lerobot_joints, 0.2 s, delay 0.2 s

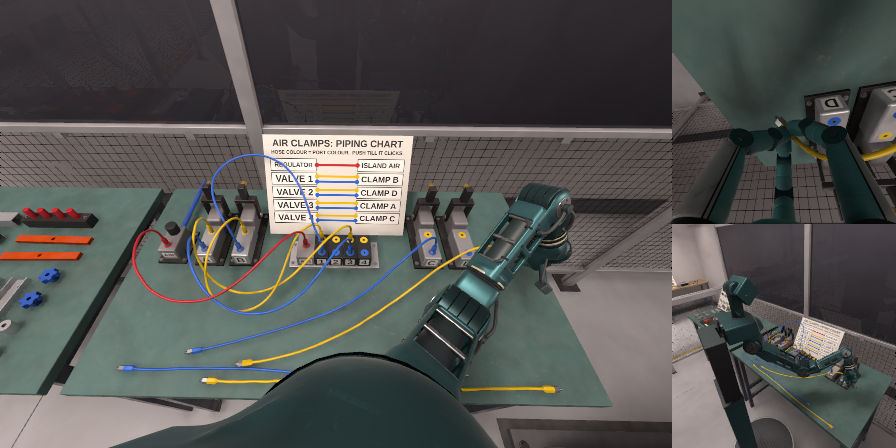R joints 32 47 74 -32 -103 -99, 557 -336 105, 31 -1 -95, 47 87 15, 0, tips 0 1 147, 10 6 150, -10 6 150. Torso joints 650. Base. Head 13 51. Camera 105 17 690, 61 14 -78, 22 -97 0
{"j1.pos": 31.9, "j2.pos": 47.2, "j3.pos": 74.1, "j4.pos": -31.7, "j5.pos": -102.8, "j6.pos": -98.8, "grip.pos": 0, "thumb_x.pos": 0.0, "thumb_y.pos": 0.6, "thumb_z.pos": 147.1, "index_x.pos": 9.9, "index_y.pos": 5.7, "index_z.pos": 150.5, "middle_x.pos": -10.1, "middle_y.pos": 5.8, "middle_z.pos": 150.3, "t1.pos": 650.3, "forward.pos": 0.0, "left.pos": 0.0, "turn_left.pos": 0.0, "pan.pos": 12.9, "tilt.pos": 50.9}

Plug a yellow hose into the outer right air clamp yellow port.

{"j1.pos": 32.3, "j2.pos": 57.4, "j3.pos": 58.6, "j4.pos": -7.9, "j5.pos": -112.5, "j6.pos": -75.2, "grip.pos": 23, "thumb_x.pos": 0.0, "thumb_y.pos": 21.3, "thumb_z.pos": 130.9, "index_x.pos": -23.5, "index_y.pos": -13.9, "index_z.pos": 118.8, "middle_x.pos": 22.9, "middle_y.pos": -13.6, "middle_z.pos": 119.8, "t1.pos": 650.3, "forward.pos": 0.0, "left.pos": 0.0, "turn_left.pos": 0.0, "pan.pos": 13.0, "tilt.pos": 50.9}
